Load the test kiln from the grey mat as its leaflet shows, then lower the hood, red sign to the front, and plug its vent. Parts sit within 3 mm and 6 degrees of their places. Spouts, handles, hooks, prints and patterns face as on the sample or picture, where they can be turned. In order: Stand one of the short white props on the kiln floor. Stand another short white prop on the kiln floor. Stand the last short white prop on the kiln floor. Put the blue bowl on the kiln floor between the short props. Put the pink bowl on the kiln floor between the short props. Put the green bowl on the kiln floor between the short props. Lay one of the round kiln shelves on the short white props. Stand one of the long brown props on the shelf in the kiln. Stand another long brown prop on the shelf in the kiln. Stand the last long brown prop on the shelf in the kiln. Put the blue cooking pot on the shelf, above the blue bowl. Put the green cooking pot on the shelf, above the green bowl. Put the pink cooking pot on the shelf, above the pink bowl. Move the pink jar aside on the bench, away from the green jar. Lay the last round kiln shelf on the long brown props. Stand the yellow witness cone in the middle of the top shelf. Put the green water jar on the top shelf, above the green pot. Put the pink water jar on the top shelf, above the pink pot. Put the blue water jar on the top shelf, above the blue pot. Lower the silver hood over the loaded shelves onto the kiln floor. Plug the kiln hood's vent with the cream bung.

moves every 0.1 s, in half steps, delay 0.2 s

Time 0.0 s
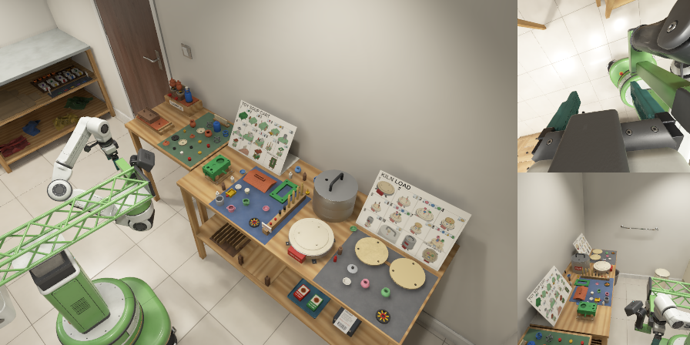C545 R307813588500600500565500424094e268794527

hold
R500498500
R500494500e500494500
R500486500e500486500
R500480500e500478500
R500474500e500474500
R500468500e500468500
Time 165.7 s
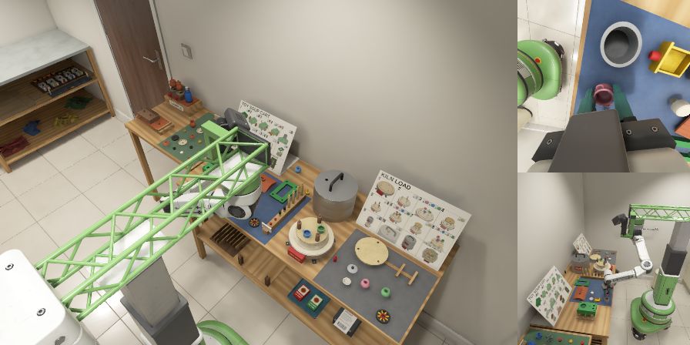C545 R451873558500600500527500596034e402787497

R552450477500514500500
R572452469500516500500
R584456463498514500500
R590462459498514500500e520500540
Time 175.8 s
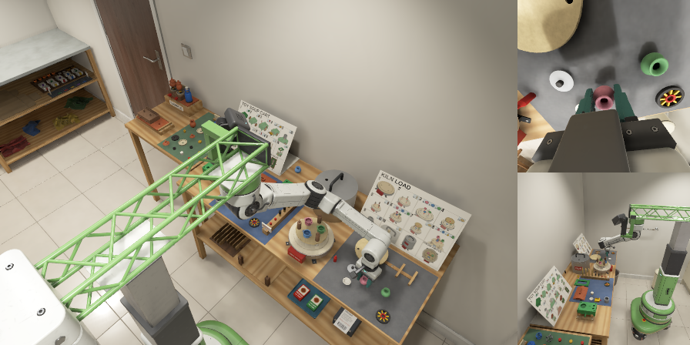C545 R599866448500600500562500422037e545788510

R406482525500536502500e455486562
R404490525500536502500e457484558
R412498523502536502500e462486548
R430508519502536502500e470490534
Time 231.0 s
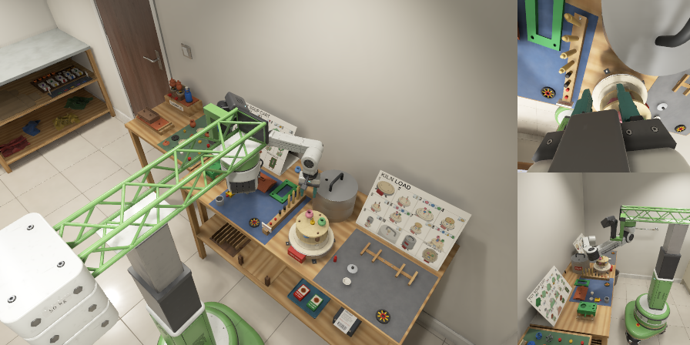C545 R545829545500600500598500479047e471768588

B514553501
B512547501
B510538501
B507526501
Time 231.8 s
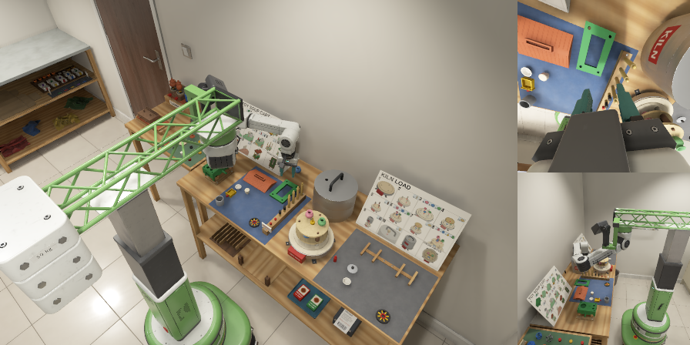C545 R526829574500600499598500479047e453768615

hold
hold
R502504506502494500504
R506510516506488500500
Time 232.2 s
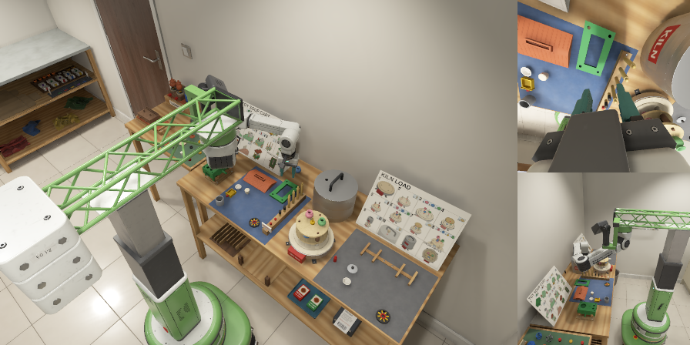C545 R526829574500600499598500479047e453768615

R514524542510484500500
R523534568510482500500
R529540584508482500500e506506498
R531542588508484500500e512504498
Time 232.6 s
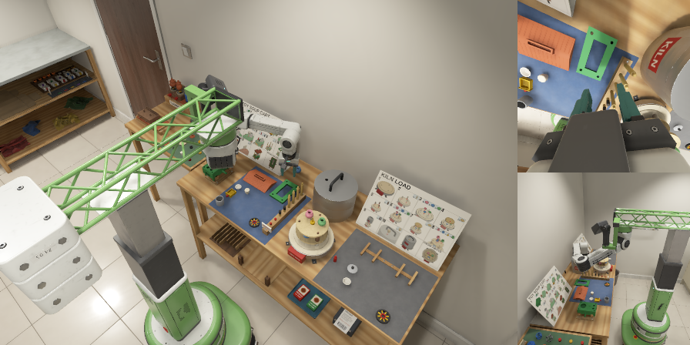C545 R528833581500600505599501488051e454770614

R531542590510482500500e516506498
R529542590512478500500
R529542590512480500500
R531544588512482500500
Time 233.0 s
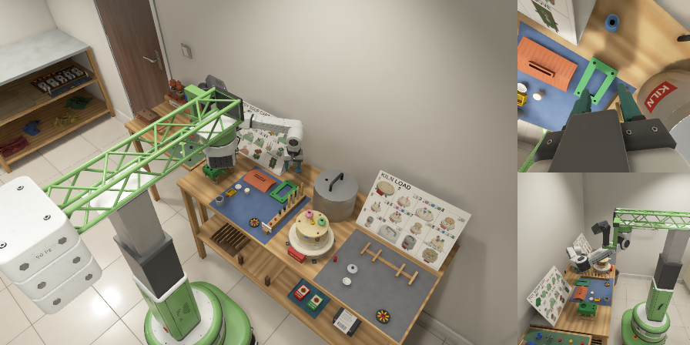C545 R535843603498599512600502505051e457771614

R531548586512480500500e538514492
R529550582512478500500e542516490
R521550564512478500500e538520488
R514548540512478500500e532520488
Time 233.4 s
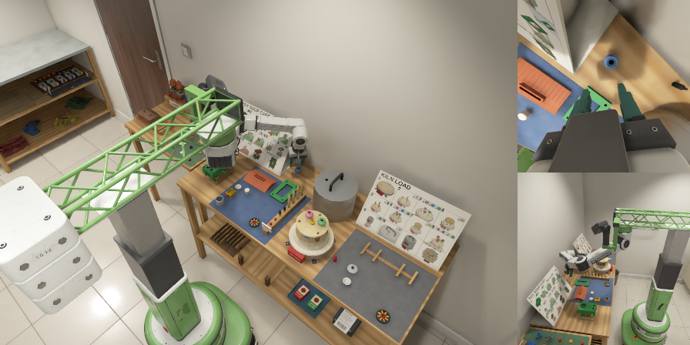C545 R541852619495598518598502518051e465775612

R506540520510486498500e522520490
R502532506506494500500e510516492
R500520498502498500500e504508496
hold
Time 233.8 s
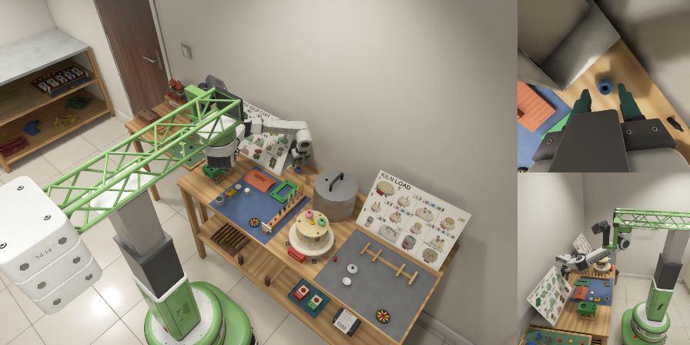C545 R544862627492597524595500530051e470779610

R500498500
hold
hold
hold
R500512500
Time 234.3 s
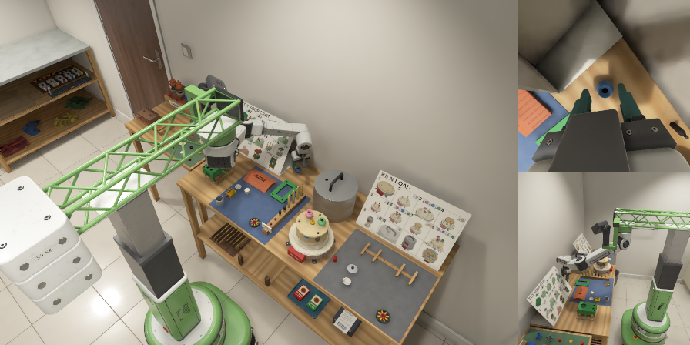C545 R544864627492597525595500531051e470779610

R502526500
R502534498
R500534500
R500532500
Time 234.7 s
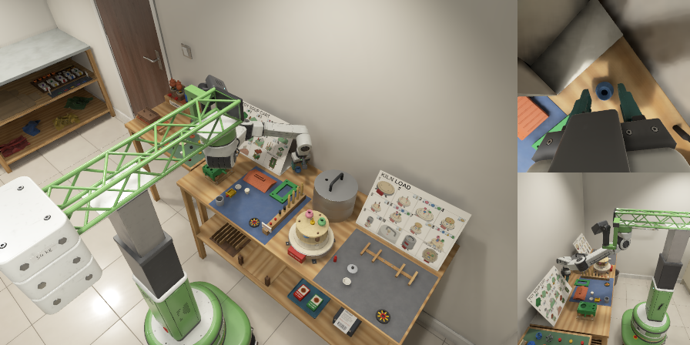C545 R544868627492597525595500531051e471782608

R500528500
R500516498
hold
hold
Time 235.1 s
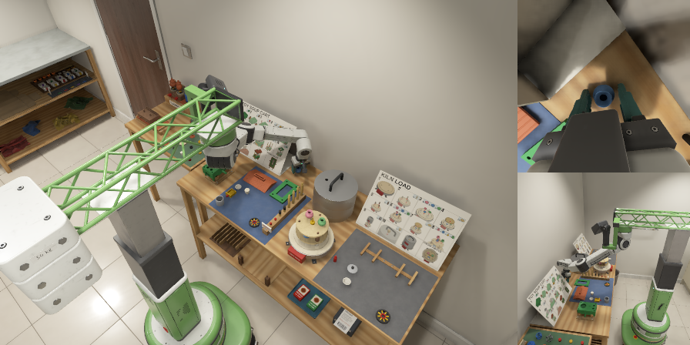C545 R544874627492597525595500531051e473785607

R500500500500500498482
hold
hold
hold
hold
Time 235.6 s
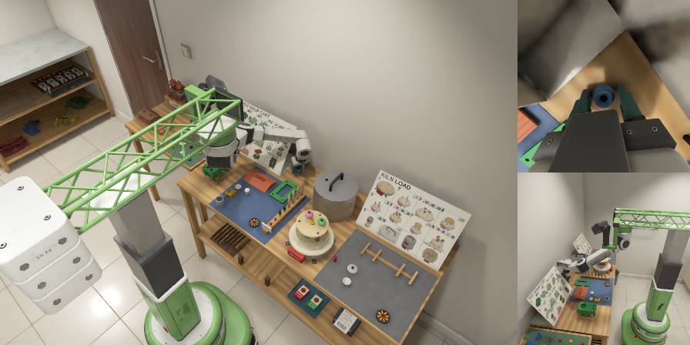C545 R544874627493597525595499531051e472785607

hold
hold
hold
R500498500500500500494
